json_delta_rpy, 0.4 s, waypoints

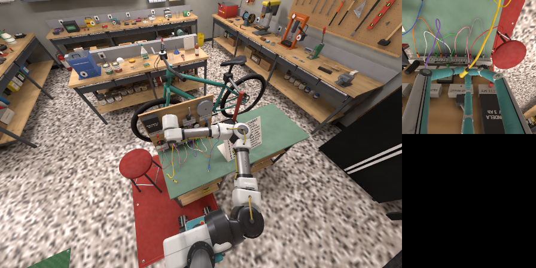R 589 6 372, 33 5 -94, 35 92 17, 5, tips 0 -19 198, 2 1 201, -5 1 200. Base. Camera 12 -28 1166, 57 -17 -80, -30 -95 -1

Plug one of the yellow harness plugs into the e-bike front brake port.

{"arm": {"position": {"x": 79.5, "y": -12.0, "z": -69.9}, "rotation": {"roll": -12.3, "pitch": -7.9, "yaw": 28.0}, "grip": 0.14, "thumb": {"thumb_x": 0.0, "thumb_y": 17.6, "thumb_z": -5.8}, "index": {"index_x": -27.7, "index_y": -15.2, "index_z": -15.0}, "middle": {"middle_x": 28.0, "middle_y": -14.0, "middle_z": -14.9}}}
